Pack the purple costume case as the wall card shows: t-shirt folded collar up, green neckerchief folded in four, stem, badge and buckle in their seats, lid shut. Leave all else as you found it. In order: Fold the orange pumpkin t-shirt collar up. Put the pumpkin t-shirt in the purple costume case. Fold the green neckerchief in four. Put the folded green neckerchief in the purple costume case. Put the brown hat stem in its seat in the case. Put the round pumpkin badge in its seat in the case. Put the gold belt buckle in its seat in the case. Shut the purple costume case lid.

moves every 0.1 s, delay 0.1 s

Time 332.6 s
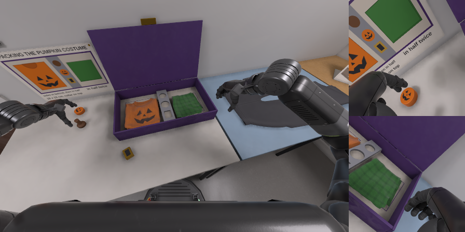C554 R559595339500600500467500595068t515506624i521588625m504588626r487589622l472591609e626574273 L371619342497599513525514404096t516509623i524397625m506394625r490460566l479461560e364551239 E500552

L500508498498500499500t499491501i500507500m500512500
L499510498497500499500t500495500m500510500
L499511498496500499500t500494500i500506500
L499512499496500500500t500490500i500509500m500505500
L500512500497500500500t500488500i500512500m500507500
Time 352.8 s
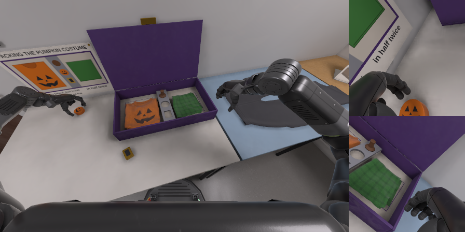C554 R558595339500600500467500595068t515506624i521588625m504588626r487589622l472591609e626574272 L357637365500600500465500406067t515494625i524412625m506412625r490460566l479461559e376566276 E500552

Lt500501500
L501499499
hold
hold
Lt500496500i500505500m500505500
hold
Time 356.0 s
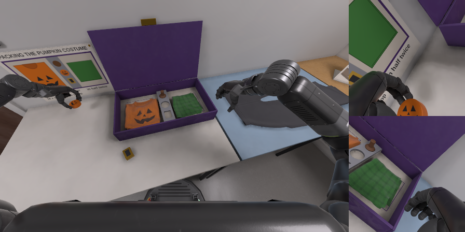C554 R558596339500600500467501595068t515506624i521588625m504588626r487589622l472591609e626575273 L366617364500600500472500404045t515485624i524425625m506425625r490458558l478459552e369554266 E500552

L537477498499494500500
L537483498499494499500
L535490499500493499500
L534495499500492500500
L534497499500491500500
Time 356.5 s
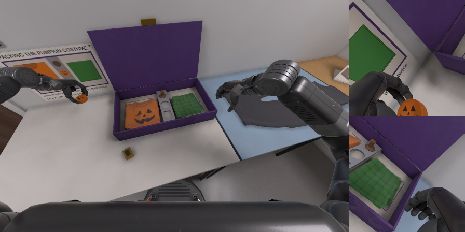C554 R558596339500600500467500595068t515506624i521588625m504588626r487589622l472591609e626575273 L383609363500600500482500402045t515485624i524425625m506425625r490458558l478459552e368552263 E500552

L535498499500490500500
L536499499500490499500
L536499499500490500500e503498509
L537499499500490500500e505496514
L538499499500489500500
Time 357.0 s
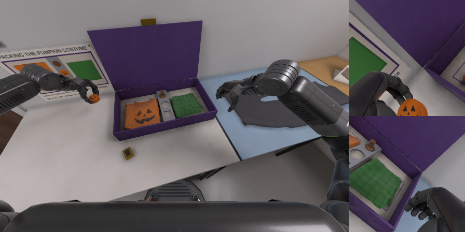C554 R558595339500600500467500595068t515506624i521588625m504588626r487589622l472591609e626575273 L400609363500600500499500400045t515485624i524425625m506425625r490458558l478459552e369551267 E500552

L539499499500489500500
L540499499500489500500
L540499500500490500500
L540499500500490500500
L539499501499490500500
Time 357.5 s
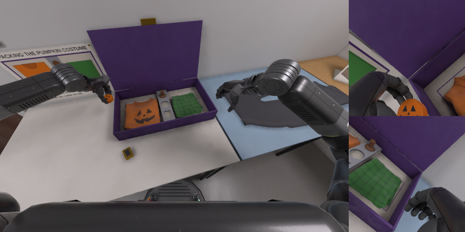C554 R558595339500600500467500595068t515506624i521588625m504588626r487589622l472591609e626574273 L419608363500600500517500401045t515485624i524425625m506425625r490458558l478459552e374551278 E500552

L539499501499489500500e519499531
L539499502500489500500e521498531
L538499502500490500500e524499531
L538498503500490500500e525500530
L537499503500490500500e529501531
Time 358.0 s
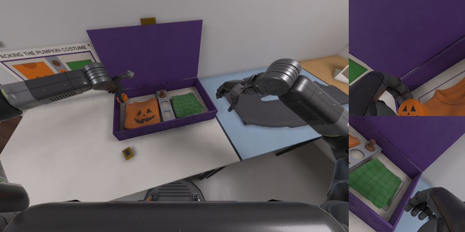C554 R558595339500600500467500595068t515506624i521588625m504588626r487589622l472591609e626574272 L438608363500600500534500406045t515485624i524425625m506425625r490458558l478459552e385551292 E500552

L537499504500490500500
L536499505500490500500
L537501505500491500500
L538502506500492500500
L540504507500493500500e539503525
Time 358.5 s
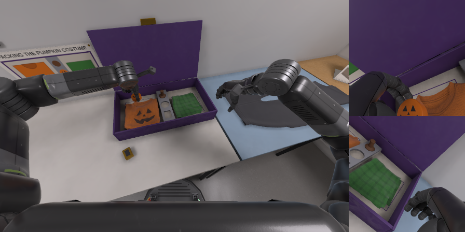C554 R558595339500600500467500595068t515506624i521588625m504588626r487589622l472591609e626574272 L456609366500600499549500413045t515485624i524425625m506425625r490458558l478459552e401553306 E500552

L540506508500493500500e541503523
L540508508501493500500e541505520
L539510507501493500500
L536513507500493500500
L534515507500493500500
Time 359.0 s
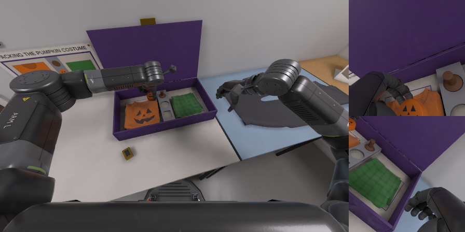C554 R558595339500600500467500595068t515506624i521588625m504588626r487589622l472591609e625574272 L475613369500600500559500419045t515485624i524425625m506425625r490458558l478459552e421556315 E500552

L529516506500493500500
L523517504501493500500
L516519503501495500500
L510520503501497500500
L505520502e512508500
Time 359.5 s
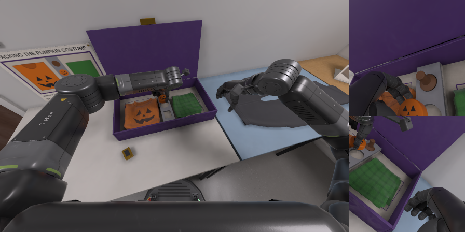C554 R558595339500600500467500595068t515506624i521588625m504588626r487589622l472591609e625574272 L487622372499600500568500426045t515485624i524425625m506425625r490458558l478459552e436563317 E500552

L502518501
L500511500
L500503500500500499500t499493499r499499499
hold
L499499499
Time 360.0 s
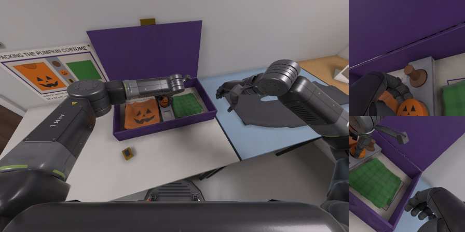C554 R558596339500600500467500595068t515506624i521588625m504588626r487589622l472591609e625574272 L489628373500600500568500427045t515485624i524426625m506425625r490458557l478459552e438565317 E500552

hold
hold
Lt501492500m500504499
L498499499
L497499499
hold
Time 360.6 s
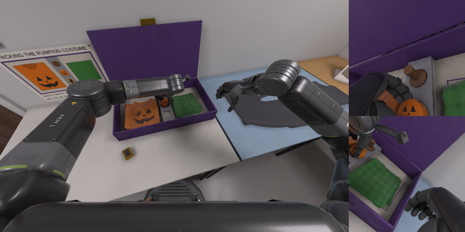C554 R558596339500600500467500595068t515506624i521588625m504588626r487589622l472591609e625574272 L488629373500600500568500427045t514485625i524426625m506425625r489458557l478459552e437565317 E500552

hold
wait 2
L499500500
L498501501
L498502501
L498502500
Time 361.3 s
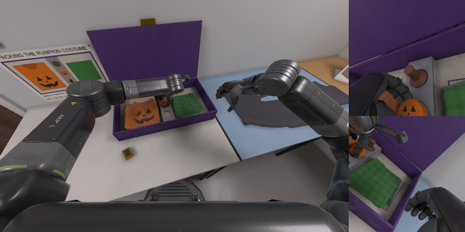C554 R558596339500600500467500595068t515506624i521588625m504588626r487589622l472591609e625574272 L488629374500600500568500427045t514485625i524426625m506425625r489458557l478459552e437565317 E500552

L499502499
L499503499
L499503499
L499503499t502492499
L499502499
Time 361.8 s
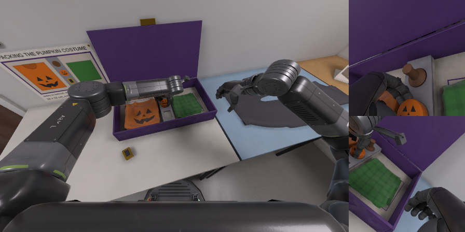C554 R558596339500600500467500595068t515506624i521588625m504588626r487589622l472591609e625574272 L488631374500600500568500427045t515485625i524426625m506425625r489458557l478459552e437566317 E500552

L499501499
L499501499
hold
L499501499
L499499499
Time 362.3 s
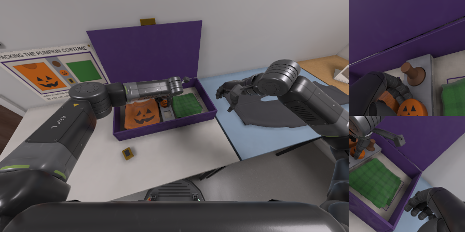C554 R558596339500600500467500595068t515506624i521588625m504588626r487589622l472591609e625574272 L488632374500600500568500427045t516485624i524426625m506425625r489458557l478459552e437567317 E500552

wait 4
Lt499492499
Lt499495500i500502500m500503500
Lt500499500i500501500m500501500
L499498499t501501500i500499500m500499500
Lt501501500i500498500m500498500
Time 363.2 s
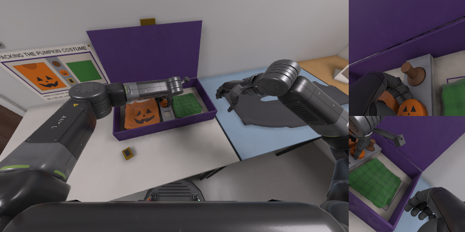C554 R558596339500600500467500595068t515506624i521588625m504588626r487589622l472591609e625574272 L488632374500600500568500427047t516487625i524425625m506425625r489458557l478459552e437567317 E500552

Lt500502500i500497500m500497500
Lt500502500i500497500m500497500
Lt500503500i500495500m500495500r500501502l500501501
Lt500501500r500502503
Lt499500500r501503504l501503503
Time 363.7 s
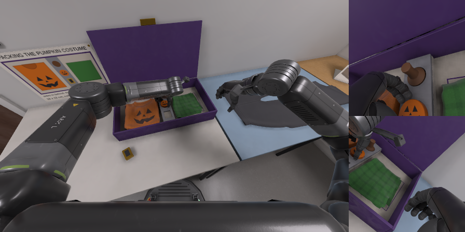C554 R558596339500600500467500595068t515506624i521588625m504588626r487589622l472591609e625574272 L488632374500600500568500427055t516490625i524419625m506419625r490459559l478459553e437567317 E500552

Lr501502504l501501506
Lr500500502
Lr500500502
Lr500500502
Lr500500502l500500501
hold
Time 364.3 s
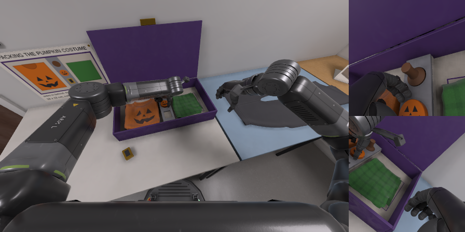C554 R558596339500600500467500595068t515506624i521588625m504588626r487589622l472591609e625574272 L488632374500600500568500427056t515489625i524419625m506418625r490460565l479461559e437567317 E500552

Lt500501500i500498500m500498500r500499501
L500493499r500499501
L500485499
L499477499500501500500t500502500i500498500m500498500
L498474498500503500500t500501500m500499500
L496472495500508500500t500501500m500499500
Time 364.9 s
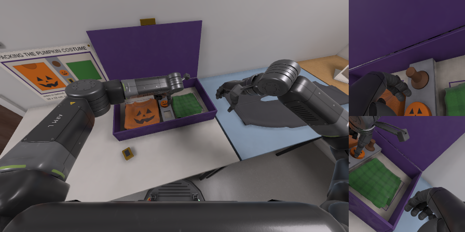C554 R558596339500600500467500595068t515506624i521588625m504588626r487589622l472591609e625574272 L488625373500600500567500426060t515491625i524416625m506415625r490460566l478461560e436563317 E500552

L494472491500513500500
L492474486500516500500
L490476482500517500500e470483495
L488479478500517500500e466484492
L486482476500516500500e466487490
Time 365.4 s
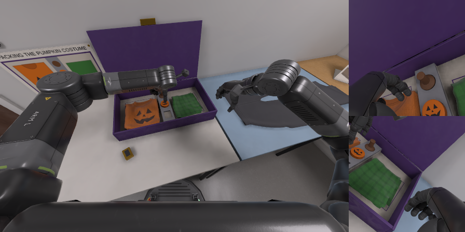C554 R558596339500600500467500595068t515506624i521588625m504588626r487589622l472591609e625574272 L484613367499600500546501411061t515491625i524415625m506415625r490460566l478461560e422556315 E500552

L486486475500516499500e466491488
L486490477499517500500
L487494478499517500500
L488496480500517500500
L488499481500516500500
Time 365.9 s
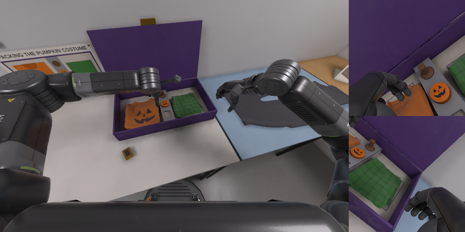C554 R558595339500600500467500595068t515506624i521588625m504588626r487589622l472591609e626574272 L478608356500600500519500402061t515491625i524415625m506415625r490460566l478461560e406553309 E500552

L488499483500516500500i499501500m500501500
L489500483499517500500
L488499483500517500500
L488499483500516500500
L488499483500516499500t500499500e476495480
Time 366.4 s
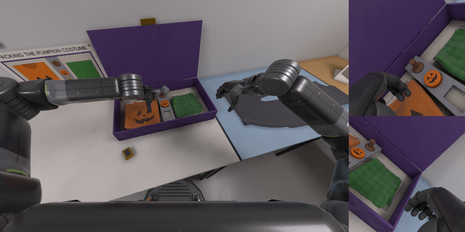C554 R558595339500600500467500595068t515506624i521588625m504588626r487589622l472591609e626574272 L472608348499600500491500400060t515491625i523416625m506416625r490460566l478461560e394552301 E500552

L489500483499517499500
L489499484500517500500
L489499484500517500500
L488499483500516500500
L488500483500516500500
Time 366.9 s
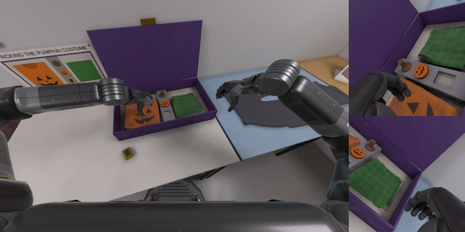C554 R558595339500600500467500595068t515506624i521588625m504588626r487589622l472591609e626574272 L467609341500600500463500407059t515490625i523416625m506416625r490460566l478461560e384551291 E500552

L488500483500517500500
L488500483500517499500
L488499482500517499500
L489500482500516500500
L489500481500516500500
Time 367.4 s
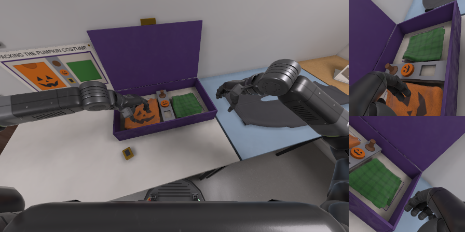C554 R558595339500600500467500595068t515506624i521588625m504588626r487589622l472591609e626574273 L461609333500600500439500421059t515490625i523416625m506416625r490460566l478461560e375551280 E500552

L488500480500517500500
L488500479500517500500
L488501479499517500500
L488501478499516500500
L488501477500514500500
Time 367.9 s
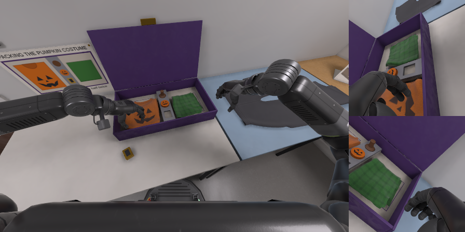C554 R558595339500600500467500595068t515506624i521588625m504588626r487589622l472591609e626574273 L455610323500600500419500441059t515490625i523416625m506416625r490460566l479461560e370550269 E500552

L488502475500511500500
L488508472500505500500
L488515469500499500500
L489521468500496500500
L490524468499496500500
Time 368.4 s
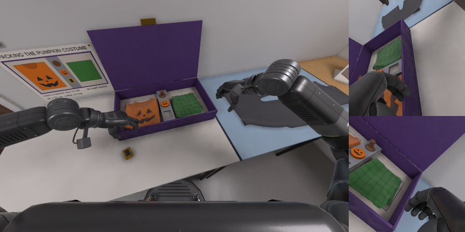C554 R558595339500600500467500595068t515506624i521588625m504588626r487589622l472591609e626574273 L449615309500600501415501447059t515490625i523416625m506416625r490460566l478461560e365552254 E500552

L492521473499496500500
L493517479
L496510487500498500500
hold
hold
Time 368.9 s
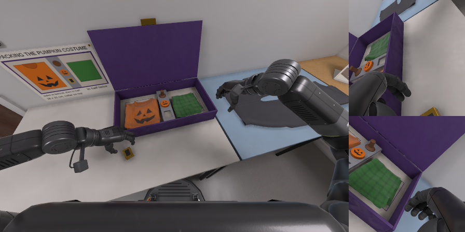C554 R558595339500600500467500595068t515506624i521588625m504588626r487589622l472591609e626574273 L447622300500600500418500443059t515490625i523416625m506416625r490460566l479461560e364552246 E500552

hold
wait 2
L501500501
L501500502
hold
hold
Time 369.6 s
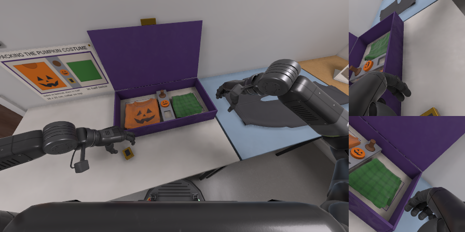C554 R558595339500600500467500595068t515506624i521588625m504588626r487589622l472591609e626574273 L447622300500600500418500443059t515490625i523416625m506416625r490460566l479461560e364552246 E500552

hold
L500502499
L500505498
L499509497
L499512497500501501500
L499515497
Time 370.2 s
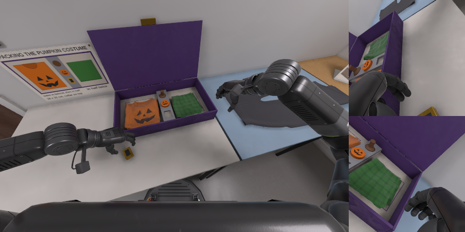C554 R558595339500600500467500595068t515506624i521588625m504588626r487589622l472591609e626574273 L447625300500600500418500443059t515490625i523416625m506416625r490460566l479461560e364553247 E500552

L500516497t500499500i500501500m500501500
L500516498t500496500i500502500m500502500
L500516499t500499500
L500515500t500497500i500502500m500502500
L500514500t500495500i500503500m500503500r500500498l500500498
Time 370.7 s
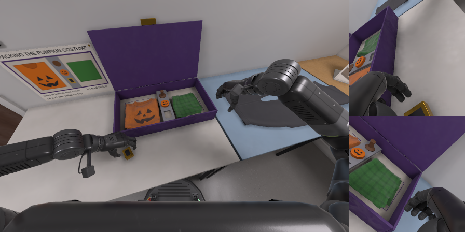C554 R558595339500600500467500595068t515506624i521588625m504588626r487589622l472591609e626574273 L446633299499600500417500444055t515488625i523418625m506418625r490460566l479461560e365555249 E500552

L501511500t500499500i500501500m500501500r500500501l501500500
L500508500t500501500r500500501
Lm500499500l500500501
L500501500
L500500500500501500500
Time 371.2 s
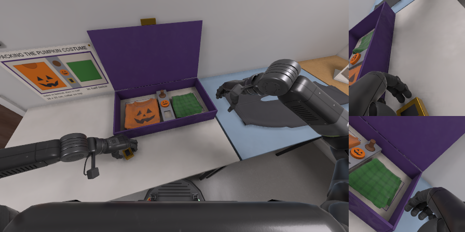C554 R558595339500600500467500595068t515506624i521588625m504588626r487589622l472591609e626574273 L446637299500600500417500444053t515487625i523419625m506419625r490460566l479461560e365556251 E500552

hold
hold
hold
Lt500495500i500505500m500505500
hold
Lt500495500i500505500m500505500
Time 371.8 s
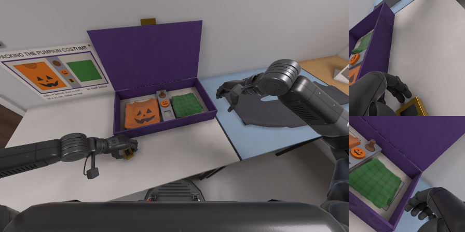C554 R558595339500600500467500595068t515506624i521588625m504588626r487589622l472591609e626574273 L446638299500600500417500445048t515485625i523422625m506421625r490460566l479461560e365556251 E500552

Lt500495500i500505500m500505500
Li500505500m500505500
Lt500496500i500505500m500505500
Lt500495500i500505500m500505500
Lt500500499i501500500m500502500
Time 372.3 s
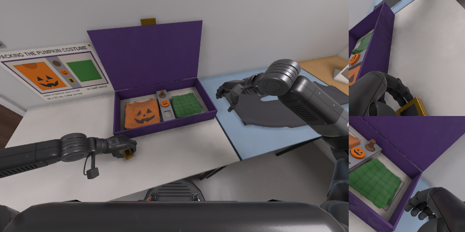C554 R558595339500600500467500595068t515506624i521588625m504588626r487589622l472591609e626574273 L446638299500600500417500445036t515480625i523429625m506429625r490460566l479461560e365556251 E500552

Lt500495498i500501499m500501499
Lt501490498i500503499m500503499r500500497l500500497
Ll501500497
Li499504500m500504499r500500497
Li499505499r500500497l501499498
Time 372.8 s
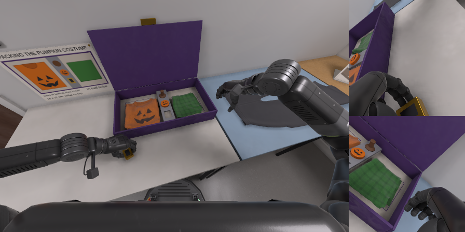C554 R558595339500600500467500595068t515506624i521588625m504588626r487589622l472591609e626574273 L446638299500600500417500445034t515478624i524429625m506429625r490460563l479461557e365556251 E500552

Ll500500498
Lr500500497l500500498
L501498500r500500497l500500498
L501493500
L501487500r500499497l500499498
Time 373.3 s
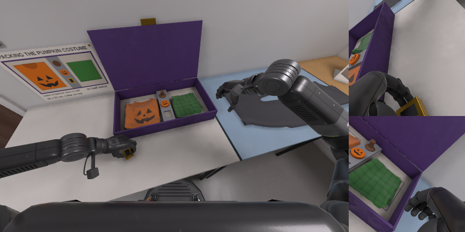C554 R558595339500600500467500595068t515506624i521588625m504588626r487589622l472591609e626574273 L446637299500600500417500445034t515478624i523429625m506429625r491460559l479460554e365556251 E500552

L503480500
L505475500
L507472503r499499499l500499499
L510472504500501500500
L514471507500503499500e502494513
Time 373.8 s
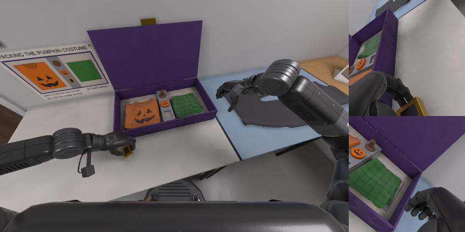C554 R558595339500600500467500595068t515506624i521588625m504588626r487589622l472591609e626574273 L448627299500600500417500445034t515478624i523429625m506429625r490458557l478459552e365554249 E500552

L518472510500504500500r500498499
L522473514500504500500
L524476516500503500500
L525480518500503500500
L524484518500504500500
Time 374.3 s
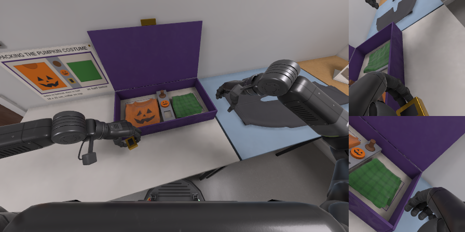C554 R558596339500600500467500595068t515506624i521588625m504588626r487589622l472591609e626575273 L458614305500600500414500449034t515478624i523429625m506429625r490457556l478458551e368551263 E500552

L523491518500504500500
L522495519500504499500
L521499520500504499500
L520499523501504500500
L520499526501504500500
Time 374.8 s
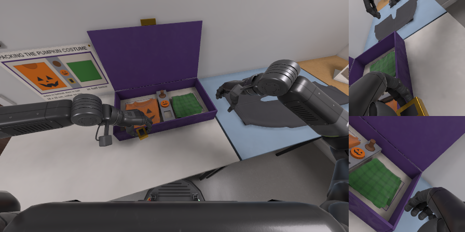C554 R558596339500600500467500595068t515506624i521588625m504588626r487589622l472591609e626575273 L469611314500600500410500456034t515478624i523429625m506429625r490457556l478458551e375551280 E500552

L520499528500504500500e521496531
L520500529500504500500
L519500530500504500500
L519499530501505499500
L518499530501505499500
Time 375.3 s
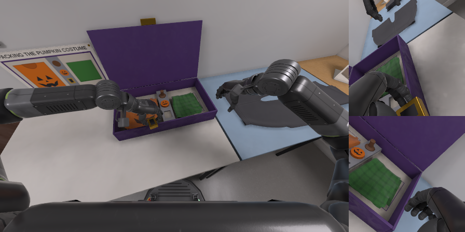C554 R558595339500600500467500595068t515506624i521588625m504588626r487589622l472591609e626574272 L479611328500600500407500462034t515478624i523429625m506429625r490457556l478458551e386550293 E500552

L517499530501504500500
L515499529500504500500
L514500528500504500500
L513501526501504500500e520502516
L513503524501504500500e520502515
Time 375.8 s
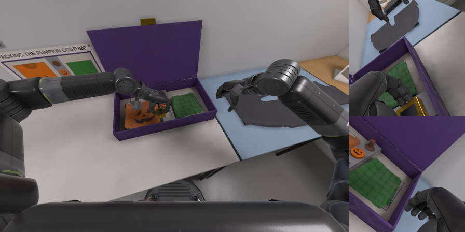C554 R558595339500600500467500595068t515506624i521588625m504588626r487589622l472591609e626574272 L487612343500600499405500469034t515478624i523429625m506429625r490457556l478458551e396551303 E500552

L511507522501503500500
L510517520500503500500
L508524518
L506527513500502499500
L503525507
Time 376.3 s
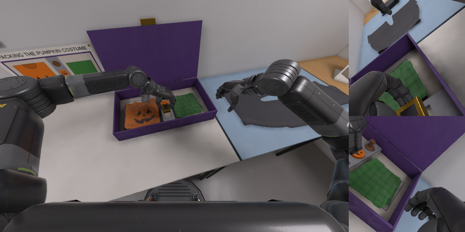C554 R558596339500600500467500595068t515506624i521588625m504588626r487589622l472591609e626574272 L493619353500600499403500474034t515478624i523429625m506429625r490457556l478458551e405558308 E500552

L501521502501501500500
L500516500
L500509500
hold
hold
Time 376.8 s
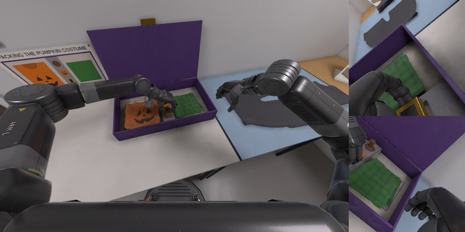C554 R558595339500600500467500595068t515506624i521588625m504588626r487589622l472591609e626574272 L494628355500600500403500476034t515478624i523429625m506429625r490457556l478458551e407562308 E500552

hold
hold
hold
L498498498
Lt500492499m500505498
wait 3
